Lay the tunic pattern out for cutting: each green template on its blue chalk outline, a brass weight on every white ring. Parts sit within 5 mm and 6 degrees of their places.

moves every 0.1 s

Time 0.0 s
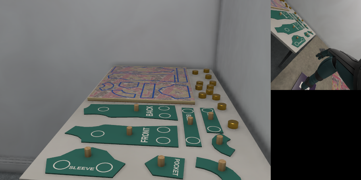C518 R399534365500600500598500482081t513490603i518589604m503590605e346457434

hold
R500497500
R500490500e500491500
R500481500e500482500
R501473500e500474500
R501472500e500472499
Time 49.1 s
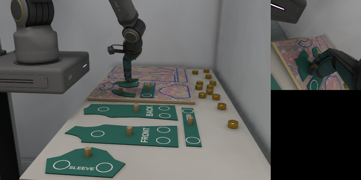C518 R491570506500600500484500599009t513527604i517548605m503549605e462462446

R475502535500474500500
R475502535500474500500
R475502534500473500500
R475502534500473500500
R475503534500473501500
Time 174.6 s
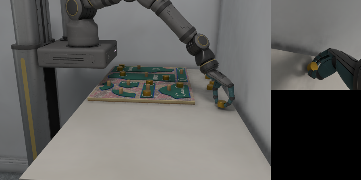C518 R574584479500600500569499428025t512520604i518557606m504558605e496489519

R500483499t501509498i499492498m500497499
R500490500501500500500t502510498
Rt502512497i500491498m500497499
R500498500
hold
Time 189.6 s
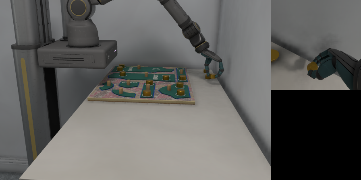C518 R584578550500600500590500456024t513520605i517557605m503556605e502478551

R461481521500492500500
R447487529500489500500
R438491533500487500500
R432496536500487501500
R430499536500486501500
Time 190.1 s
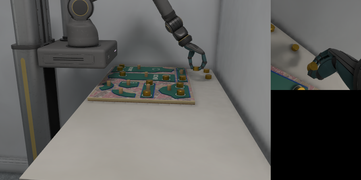C518 R565572561501600499595499469024t513520605i517557605m503556605e492463558

R430503537501486501500
R433507536501486500500
R442515532501488500500
R454522525500490500500
R470525516
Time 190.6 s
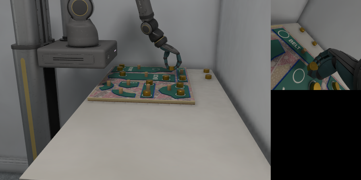C518 R540576575501600500599499486024t513520605i517557605m503556605e487458558

R484523509
R493517504501499501500
R498511501
hold
R500502499500500500500t500509498i500494499m500498500
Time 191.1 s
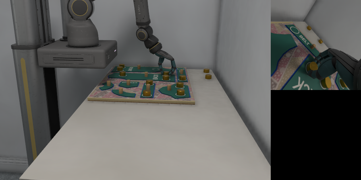C518 R536583577500600500599500489024t513520605i517557605m503556605e491462558

Rt500503500i500498500m500499500
R500499499t500499500i500501500m500501500
Rt500499500i500501500
Rt500498500i500502500m500502500
Rt500498500i500502500m500503500
Rt500495500i500505500m500506500
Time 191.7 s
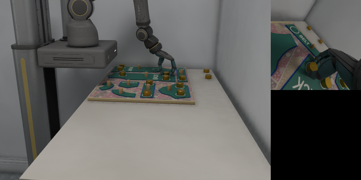C518 R536583577500600500599500489029t513517605i518560606m503558605e491462558

Ri500505500m500506500
Ri500504500m500505500
hold
R500495500
R500486500
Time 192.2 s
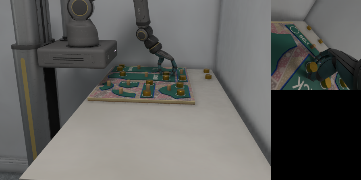C518 R536583577500600500599500489039t513513605i518565606m503565605e491462558

R502478501500499500500
R505474502
R514477507500496500500
R528482514500492500500
R543488522500488500500
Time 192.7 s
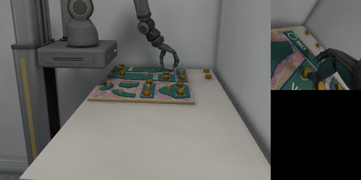C518 R540575579500600500600500492039t513513605i518565606m503565605e485457560

R554491529500485500500
R561494533500484500500
R563496534500483500500
R565498535501483500500
R566500536501482499500
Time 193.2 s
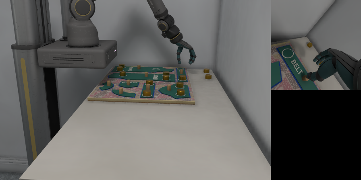C518 R563573591499600500599501513039t513513605i518565606m503565605e490465569

R566503537501482499500
R565510537500482498500
R558517533499484499500
R547522527500486499500
R533521519500490500500
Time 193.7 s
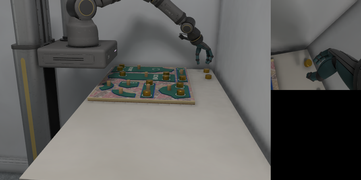C518 R587577605500600500593501536039t513513605i518565606m503565605e498488583

R519516510
hold
R503504500
hold
hold
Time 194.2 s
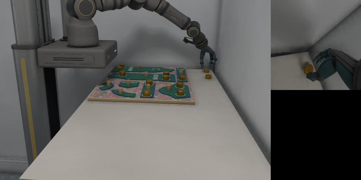C518 R592581608499600500592501540039t513513605i518565606m503565605e501498583

hold
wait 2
R500504499
R500509499
R500514499
R500515499t500505500i500497500m500497500
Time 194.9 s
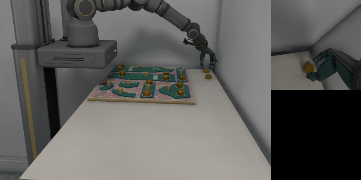C518 R592583607500600500592500540039t513513605i518565606m503565605e501499582

R499513499t500507500i500495500m500495500
R499509499i500494500
Rt500506500i500494500m500495500
Rt500505500i500494500m500495500
Rt500500499i500499500m500495500
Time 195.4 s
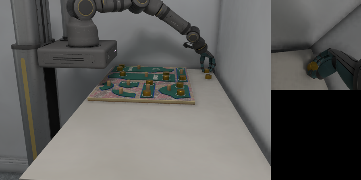C518 R592587607500600500592500540026t513520605i518559606m503558605e502502582

R500500499m500495500
R500499499t500506499i500495499m500499500
R500497499t501512498i500492498m500499499
R500491499t501513498
R500485500t501511498
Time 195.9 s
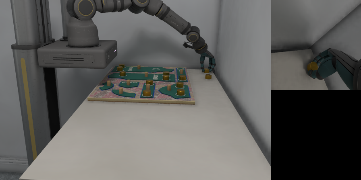C518 R592587607500600500592500540024t513521605i518557606m503557605e502501582

R500479500m501498499
R500478500i499492498m501497499e495485504
R500483499t501511498e495489504
Rt501512497i499491498
Rt501513497i499490498m500496499
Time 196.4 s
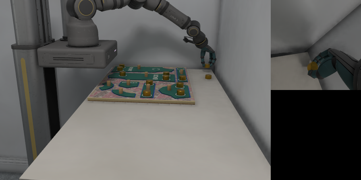C518 R592580607500600500592500540024t513521605i518558606m504557605e500497583

hold
hold
Ri500490497
R498495499
R495488500500499500500
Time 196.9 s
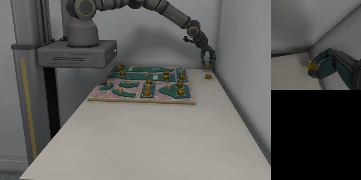C518 R592580607500600500592500540024t513521605i518557606m503557605e500496583

R486483501500496499500
R473481503500491499500
R458484504500487500500
R445490506500483501500
R438497507500481501500e491453469
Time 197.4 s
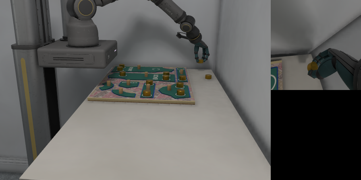C518 R581574609500600500587500550023t513521605i518557606m503557605e497481580

R435504508500481501500e496463460
R442511507500483500500e504479455
R455519505500486500500e513498448
R470521503500490500500e518513449
R484520501e518521457
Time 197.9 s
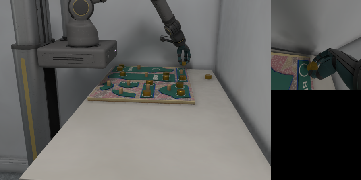C518 R560579611500600500574500567023t513521605i518557606m503557605e499474562

R493514500e513519470
R498509500
hold
R500502499
Rt501507499i499495499m500498499
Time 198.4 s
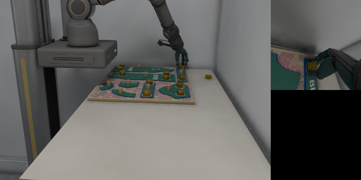C518 R559583612500600500572500569023t512521605i518557606m503557605e503479554

R500499499t501500500i500499500m500499500
Rt500499500i500501500m500501500
Rt500499500i500502500m500502500
Rt500498500i500502500m500503500
Rt500497500i500503500m500503500
Rt500494500i500506500m500506500
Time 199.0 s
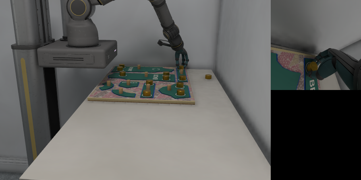C518 R559583612500600500572500569031t513517605i518561606m503560605e503479554

hold
Rm500504500
Rt500499500
R500498499
R500492499
R500484499
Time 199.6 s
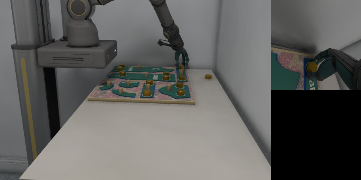C518 R559583611500600500572500569040t513513605i518566606m503565605e502479554

R501477498
R504473495500501500500
R511477486500502500500
R520483475500504500500
R530490463500506500500
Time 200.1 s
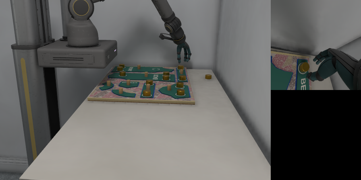C518 R561575609500600500573500568040t513513605i518566606m503565605e496470564

R537494455500507500500
R541497450500507500500
R543501448500507500500e512518497
R543508448500508500500
R540516450500507500500
